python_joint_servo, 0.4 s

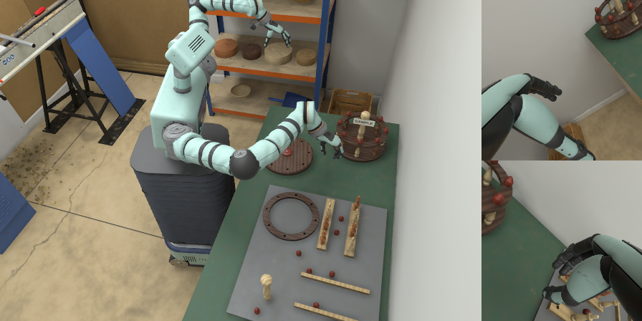R joints 105 61 -79 95 98 -96 106, 609 -186 1046, 0 0 -100, 95 -30 0, 26, tips 13 20 105, 20 59 106, 5 59 105. L joints 62 127 -30 123 131 -74 52, 401 370 1147, 0 0 -100, -100 0 0, 81, tips 13 10 103, 18 -89 104, 3 -90 105. Torso joints 207. Base. Camera 452 -1070 2014, -12 65 -75, 99 10 -8
right.servo_j([1.826, 1.062, -1.380, 1.654, 1.715, -1.681, 1.854])
right.gripper.move(0.026)
right.move_thumb(0.013, 0.020, 0.105)
right.move_index(0.020, 0.059, 0.106)
right.move_middle(0.005, 0.059, 0.105)
left.servo_j([1.079, 2.212, -0.522, 2.147, 2.288, -1.290, 0.908])
left.gripper.move(0.081)
left.move_thumb(0.013, 0.010, 0.103)
left.move_index(0.018, -0.089, 0.104)
left.move_middle(0.003, -0.090, 0.105)
torso.move(0.207)
base.move(0.000, 0.000, 0.000)

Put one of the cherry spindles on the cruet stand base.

right.servo_j([1.777, 1.068, -1.369, 1.457, 1.670, -1.632, 1.736])
right.move_thumb(0.012, 0.019, 0.105)
left.servo_j([1.079, 2.213, -0.523, 2.148, 2.289, -1.290, 0.907])
